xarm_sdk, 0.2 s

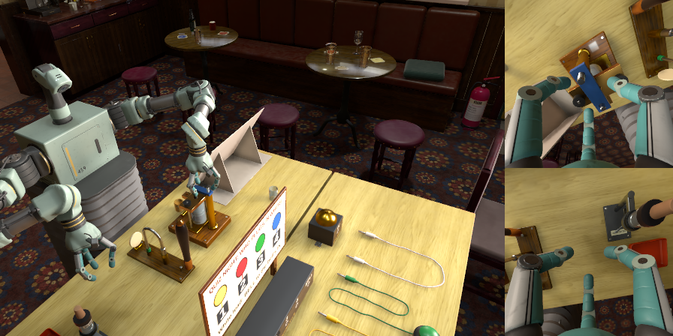R 465 -300 210, 33 -6 -94, -62 -77 -16, 53, tips 0 -34 146, 30 17 147, -30 17 146. L 509 144 215, 0 -3 -100, 0 -100 3, 63, tips 0 40 147, 34 -20 146, -34 -20 146. Base. Camera 1240 -676 1085, -43 68 -59, 86 51 -3
right.set_servo_cartesian([465.1, -299.6, 209.7, -170.2, -16.8, -41.9])
right.set_gripper_position(318)
right.move_thumb(0.0, -34.5, 146.1)
right.move_index(29.8, 17.4, 146.8)
right.move_middle(-30.3, 16.9, 146.3)
left.set_servo_cartesian([509.0, 143.8, 215.0, 178.4, 0.2, 0.1])
left.set_gripper_position(377)
left.move_thumb(0.0, 39.8, 146.5)
left.move_index(34.0, -19.5, 146.5)
left.move_middle(-34.2, -19.9, 146.2)
base.move(0.0, 0.0, 0.0)

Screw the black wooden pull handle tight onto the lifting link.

right.set_servo_cartesian([465.0, -299.5, 209.8, -170.2, -16.8, -41.9])
right.set_gripper_position(320)
right.move_index(29.8, 17.3, 146.9)
right.move_middle(-30.3, 17.1, 146.3)
left.set_servo_cartesian([512.2, 134.1, 236.1, 178.2, -1.4, 1.1])
left.set_gripper_position(376)
left.move_thumb(0.0, 39.6, 146.9)
left.move_index(34.4, -19.6, 146.5)
left.move_middle(-33.9, -19.7, 146.4)
base.move(-0.1, 0.3, 0.0)
